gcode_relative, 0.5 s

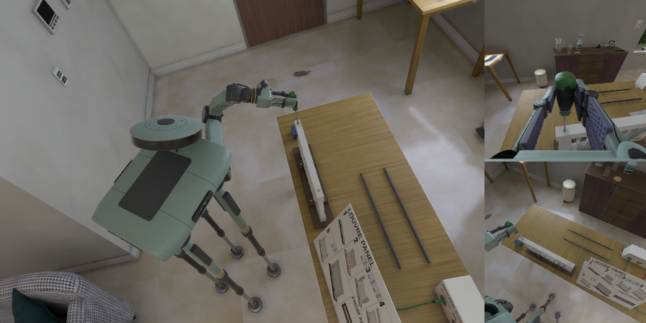R 582 -243 1217, 44 -83 -34, -88 -47 0, 32. Base. Camera -255 -758 2170, 40 47 -79, 47 -84 -26

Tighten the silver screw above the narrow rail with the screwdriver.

G91 G1 X-0.3 Y-0.1 Z20.2 A0.0 B0.0 C0.0 S0.0
